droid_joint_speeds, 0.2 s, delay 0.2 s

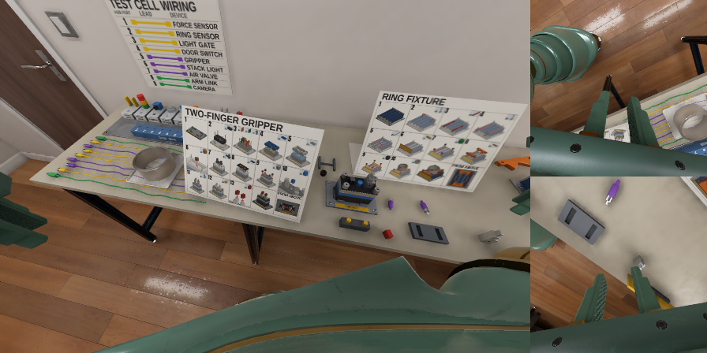R joints 114 119 -101 94 -142 125 -94, 169 -665 177, -7 4 -100, 44 -90 -7, 33. L joints 91 73 -62 137 159 -137 52, 304 295 296, 0 0 -100, 91 40 0, 25. Torso joints 376. Base. Camera 125 -19 555, 59 -15 -80, -25 -97 0

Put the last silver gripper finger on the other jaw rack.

[0.04, 0.06, 0.00, -0.20, -0.08, -0.07, 0.48, 0.70, -0.01, 0.00, 0.00, 0.00, 0.00, 0.00, -0.01, 0.78, 0.000, 0.000, 0.000, 0.00]
